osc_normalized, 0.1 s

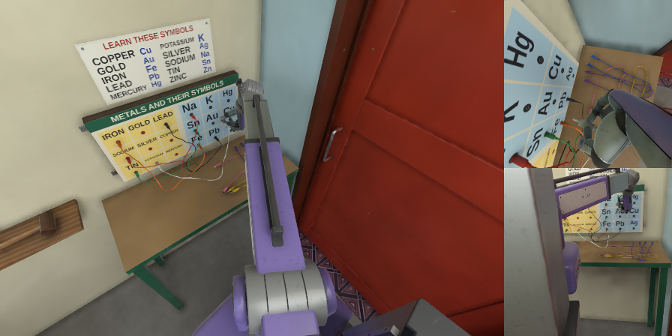R 665 -339 261, 62 61 -49, -9 -57 -82, 0, tips 17 37 104, 19 56 103, 7 33 70, -8 29 64, -17 31 57. Base. Camera 13 115 855, 48 -46 -74, -69 -72 0

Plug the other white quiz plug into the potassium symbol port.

[0.088, -0.008, 0.019, -0.004, -0.001, 0.020, 1.00, 0.000, 0.000, 0.000, 0.000, 0.000, 0.000, 0.000, 0.000, 0.000, 0.000, 0.000, 0.000, 0.000, 0.000, 0.000, 0.000, 0.000, 0.000]
